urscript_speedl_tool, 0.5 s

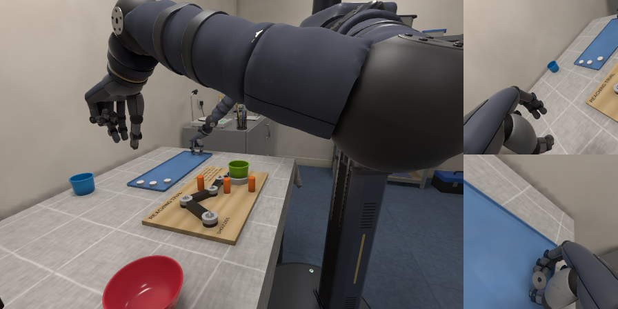R -220 429 1311, 0 100 0, -92 0 40, 23, tips 15 25 124, 24 63 126, 7 65 126, -10 40 65, -21 39 59. L -211 110 439, -11 99 9, 78 14 -62, 35, tips 15 -21 125, 24 -72 126, 6 -72 126, -10 -40 66, -21 -39 60. Base. Camera 1185, -1 32 95, 100 2 0

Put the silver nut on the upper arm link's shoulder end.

speedl(in_tool([0.005, -0.004, -0.038, 0.00, 0.00, -0.03]), a=5) # right
rq_move(234) # right
set_thumb([0.000, 0.006, -0.001]) # right
set_index([-0.002, -0.003, -0.002]) # right
set_middle([-0.002, -0.003, -0.002]) # right
set_ring([0.000, 0.000, -0.005]) # right
set_little([0.001, -0.001, -0.007]) # right
speedl(in_tool([0.000, 0.000, 0.000, 0.00, 0.00, 0.00]), a=5) # left
rq_move(161) # left
set_thumb([0.000, 0.000, 0.000]) # left
set_index([0.000, 0.000, 0.000]) # left
set_middle([0.000, 0.000, 0.000]) # left
set_ring([0.000, 0.000, 0.000]) # left
set_little([0.000, 0.000, 0.000]) # left
set_base([0.000, 0.000, 0.000])
